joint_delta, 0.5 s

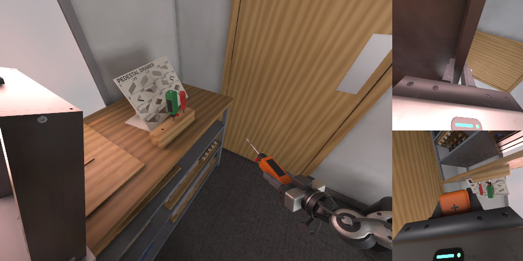R joints 60 85 -119 127 -57 -44 -54, 378 -293 99, 89 23 -39, -25 97 0, 42. L joints 14 58 33 119 98 -82 76, 416 331 417, 69 -59 -42, 32 -27 91, 16. Torso joints 478. Base. Camera 125 -7 539, 75 -8 -66, -10 -99 0

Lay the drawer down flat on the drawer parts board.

R499500500501497498501490 L562623299470483493527484 B500500500
